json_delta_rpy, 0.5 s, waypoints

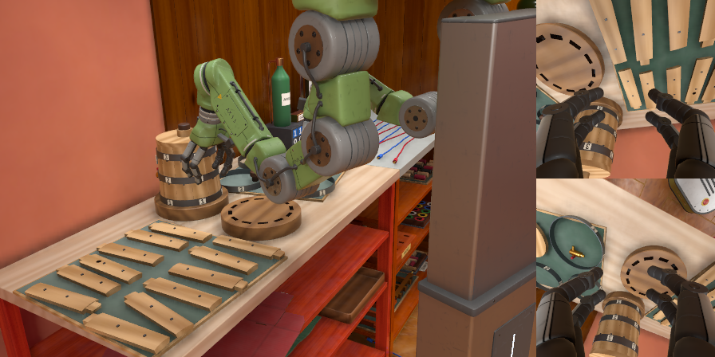R 534 -126 220, 28 4 -96, -70 70 -17, 60, tips 18 -38 147, 18 38 147, -18 38 147, -18 -38 147. L 539 207 219, 29 1 -96, -9 100 -2, 60, tips 18 38 147, 18 -38 146, -18 -38 146, -18 38 146. Base. Camera -564 816 643, 76 -55 -34, -60 -80 -5

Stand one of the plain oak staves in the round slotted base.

{"right": {"position": {"x": -0.1, "y": -1.2, "z": -0.1}, "rotation": {"roll": 0.1, "pitch": 0.0, "yaw": 0.0}, "thumb": {"thumb_x": 0.0, "thumb_y": -0.3, "thumb_z": -0.1}, "index": {"index_x": 0.0, "index_y": 0.2, "index_z": 0.0}, "middle": {"middle_x": 0.0, "middle_y": 0.3, "middle_z": 0.0}, "ring": {"ring_x": 0.0, "ring_y": -0.2, "ring_z": 0.0}}, "left": {"position": {"x": -0.2, "y": -1.3, "z": 0.3}, "rotation": {"roll": 0.1, "pitch": 0.0, "yaw": 0.0}, "grip": 0.48, "thumb": {"thumb_x": 0.0, "thumb_y": 0.2, "thumb_z": 0.0}, "index": {"index_x": 0.0, "index_y": -0.6, "index_z": 0.5}, "middle": {"middle_x": 0.0, "middle_y": -0.6, "middle_z": 0.5}, "ring": {"ring_x": 0.0, "ring_y": 0.6, "ring_z": 0.5}}, "base": {"forward": 16.5, "left": 41.9, "turn_left": -1.9}}
